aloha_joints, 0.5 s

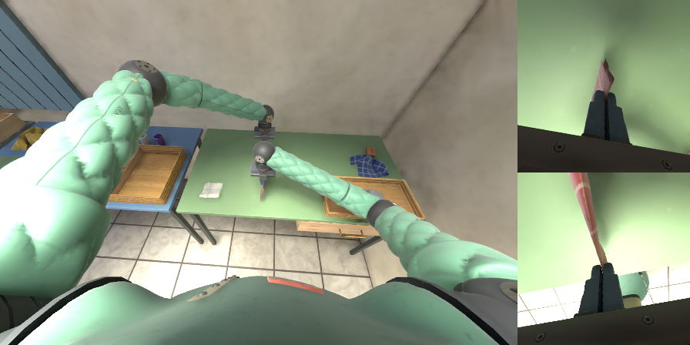R joints 37 27 -60 112 46 -105 69, 619 -21 967, 0 -1 -100, -5 -100 1, 2. L joints 90 11 -123 73 100 -58 56, 870 -31 967, 0 -1 -100, -5 -100 1, 2. Torso joints 916. Base. Head 0 52. Camera 144 0 1667, 61 0 -80, 0 -100 0
[1.564, 0.198, -2.149, 1.277, 1.745, -1.007, 0.983, 0.02, 0.647, 0.466, -1.049, 1.950, 0.797, -1.827, 1.204, 0.02, 0.916, 0.000, 0.000, 0.000, 0.001, 0.908]

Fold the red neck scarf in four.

[1.581, 0.156, -2.165, 1.365, 1.712, -0.987, 1.115, 0.01, 0.581, 0.567, -1.035, 2.076, 0.796, -1.822, 1.224, 0.02, 0.916, 0.000, 0.000, 0.001, 0.003, 0.908]
